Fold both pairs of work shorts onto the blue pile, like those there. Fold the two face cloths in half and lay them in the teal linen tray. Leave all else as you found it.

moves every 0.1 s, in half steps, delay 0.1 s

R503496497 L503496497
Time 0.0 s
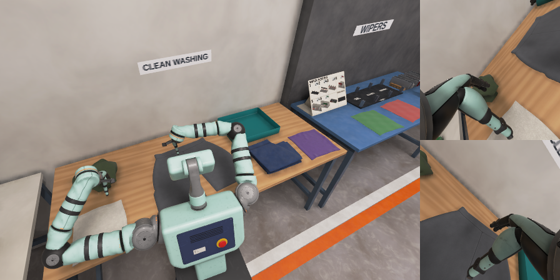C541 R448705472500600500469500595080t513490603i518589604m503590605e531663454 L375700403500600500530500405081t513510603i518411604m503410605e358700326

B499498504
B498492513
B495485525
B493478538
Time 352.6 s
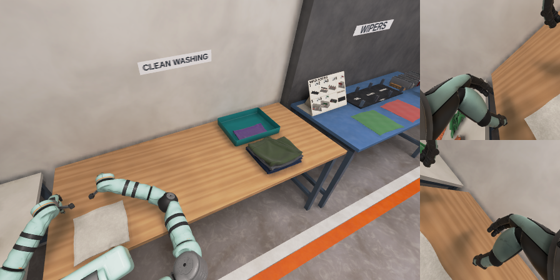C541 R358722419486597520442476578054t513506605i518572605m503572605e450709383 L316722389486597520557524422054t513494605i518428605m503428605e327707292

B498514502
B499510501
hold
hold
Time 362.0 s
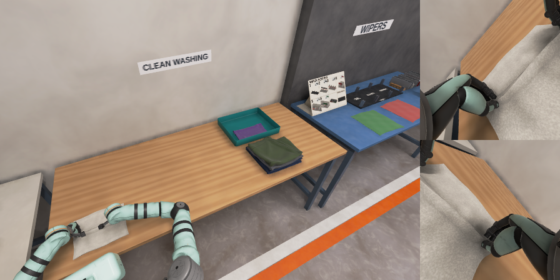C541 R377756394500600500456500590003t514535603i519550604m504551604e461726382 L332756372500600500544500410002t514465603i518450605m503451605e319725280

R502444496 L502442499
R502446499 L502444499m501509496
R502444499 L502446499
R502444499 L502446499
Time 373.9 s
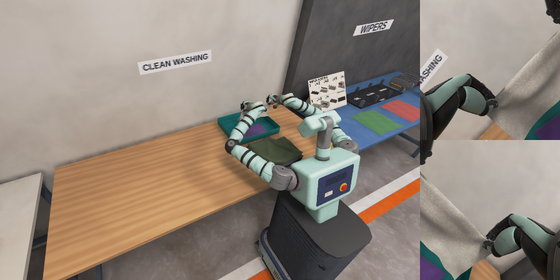C541 R602700581483589541464455582002t511537602i514551605m503551605e686704537 L556701561483589541535545418002t513464603i514449605m504450606e530702469

hold
hold
hold
R497504505
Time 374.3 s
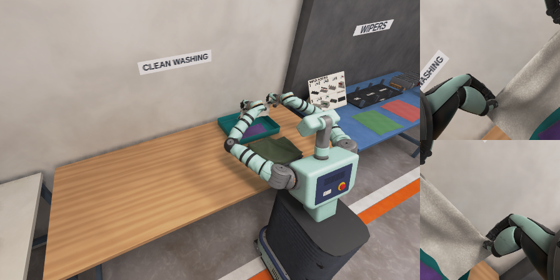C541 R603699581482589542465454582002t511537602i514551605m503551605e685704538 L556699561482589542535546418002t513464603i514449605m504450606e529702471

hold
hold
hold
R502496496 L502496496
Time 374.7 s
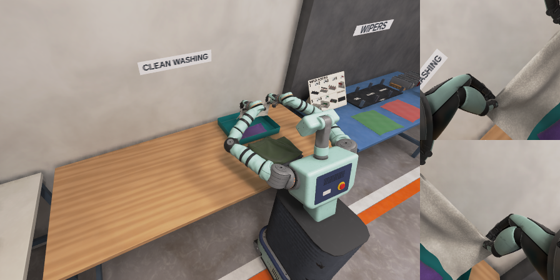C541 R602700582482589542465455582002t511537602i514551605m503551605e685704538 L556700562483589542535545418002t513464603i514449605m504450606e529702471

hold
hold
hold
hold
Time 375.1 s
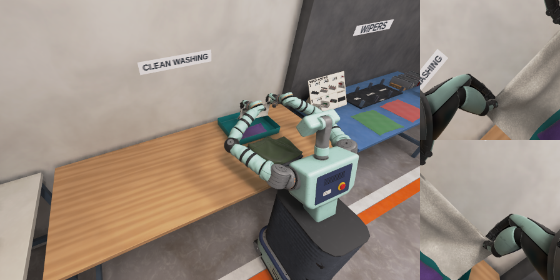C541 R602700582482589542465455582002t511537602i514551605m503551605e685704538 L556700562483589542535545418002t513464603i514449605m504450606e529702471

hold
hold
hold
hold
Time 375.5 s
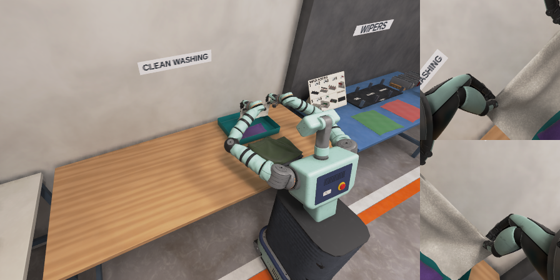C541 R602700582482589542465455582002t511537602i514551605m503551605e685704538 L556700562483589542535545418002t513464603i514449605m504450606e529702471

hold
hold
hold
hold
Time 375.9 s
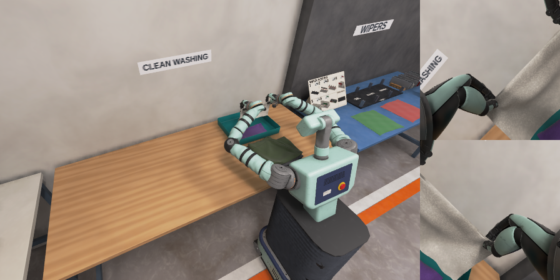C541 R602700582482589542465455582002t511537602i514551605m503551605e685704538 L556700562483589542535545418002t513464603i514449605m504450606e529702471

hold
hold
hold
hold
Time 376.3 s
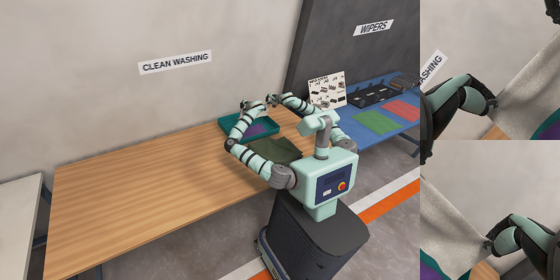C541 R602700582482589542465455582002t511537602i514551605m503551605e685704538 L556700562483589542535545418002t513464603i514449605m504450606e529702471

hold
hold
hold
hold
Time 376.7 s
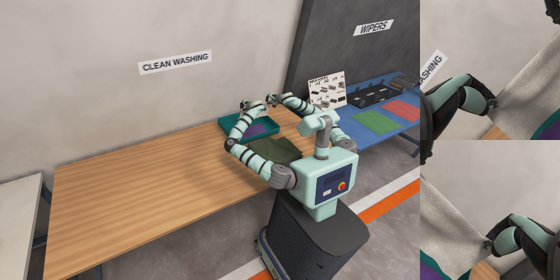C541 R602700582482589542465455582002t511537602i514551605m503551605e685704538 L556700562483589542535545418002t513464603i514449605m504450606e529702471

hold
hold
hold
R492508519507500502500 L491508518505500503500
R483520540512500505500 L481520539512500505500
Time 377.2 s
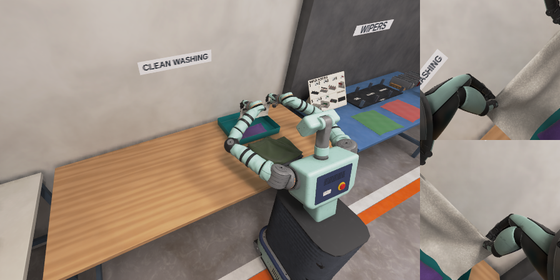C541 R602700582482589543465454582002t511537602i514551605m503551605e685704538 L555700563482589543535546418002t513463603i514449605m504450606e529702471

R478528549512500505500 L478526549515500506500
R478528549515500506500 L478526549515500506500
R478526546516500507500 L477524547514500507500
R478526546515500506500 L477522545516500507500
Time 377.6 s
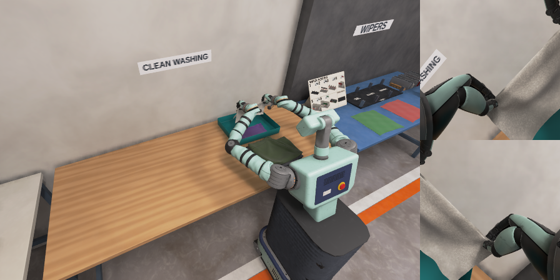C541 R596706594479583551467445577002t511537602i514552605m503552605e682709538 L550707574479584551533555423001t513463603i514449605m504450606e530707473

R480526548515500506500 L477524545516500507500i502521491
R478526546516498507500 L478526546515500506500
R480530545516498507500 L480528545515500506500e521514516
R483532542514500507500t505521489 L483532542515500506500
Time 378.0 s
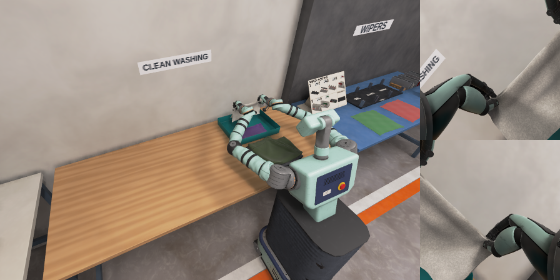C541 R591712605475577559470436570002t511537602i514552605m503552605e678713537 L545712585475577559530564429000t516463603i519449606m504451605e534712475

R482534541514500507500 L483532542515500506500
R482534541515500506500 L483532542514500507500t500477488
R483534542515500506500 L483534542514500507500
R483534542514500507500 L483534542515500506500
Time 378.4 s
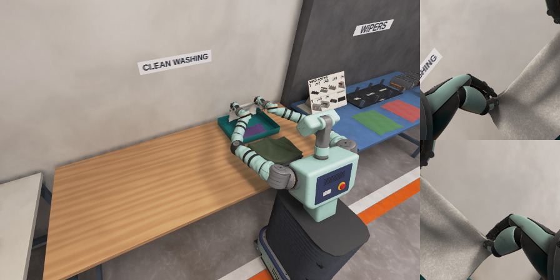C541 R587720615472569567473428563002t511537602i514552605m503552605e672717536 L540720595471569566527572436000t516462603i520448606m504452605e539715479

R482534541512500505500 L483532542514500504500
R484534537511500504500 L484532537512500505500
R491534520504500502500 L491532520505500503500m500509496
R498534501497500500500 L500532503496500498500
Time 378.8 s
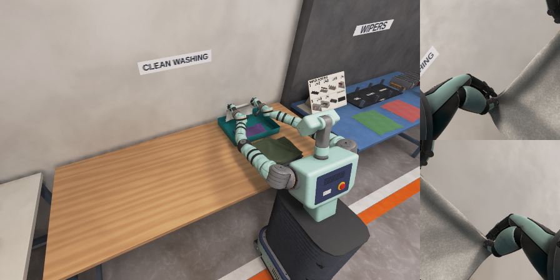C541 R582728625469563571475422558002t511538602i514552605m503552605e659718531 L536728605469562572524578443000t517462603i520448606m504452605e550718485

R502530493495500497500 L502532496492500496500
R505528493493500495500 L503530495493500498500
R505516493496500498500 L502516493496500498500
hold
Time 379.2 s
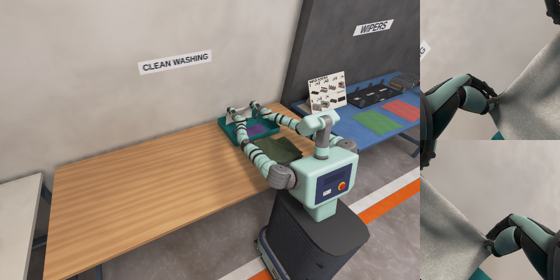C541 R582736626471566569473425561002t511538602i514552605m503552605e653718528 L536736606470566569526575439000t516462603i520448606m503452605e556719487

hold
hold
hold
R505496491
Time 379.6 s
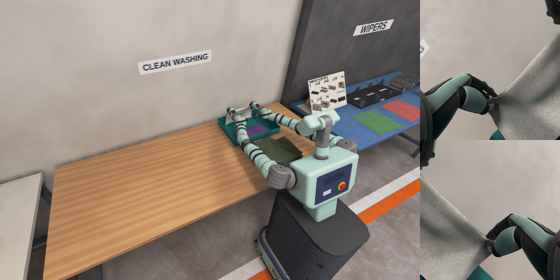C541 R582736626471567569474425561002t511538602i514552605m503552605e652718528 L536736606470567568526574439000t516462603i520448606m503452605e556719487

L504496489
L505494488
hold
hold
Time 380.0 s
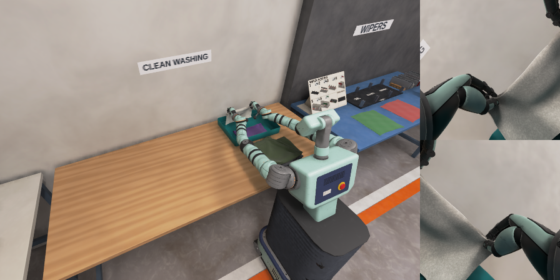C541 R582736626471567569474425561002t511538602i514552605m503552605e653719528 L536736605470567568526574439000t516462603i520448606m503452605e554720486

hold
hold
hold
hold
